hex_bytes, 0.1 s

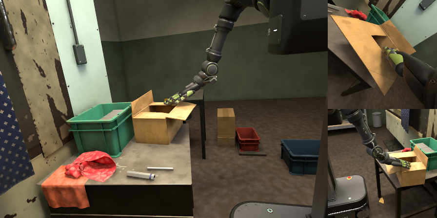R 75 267 890, -8 100 1, -100 -8 3, 30, tips 54 94 69, 29 135 82, 4 146 83, -18 135 85, -41 113 77. Camera 861, -3 28 96, 99 10 0

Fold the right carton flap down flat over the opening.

8017F781D800800800D2F8008008008007EF8118007FC8127FD7FC80C800800800
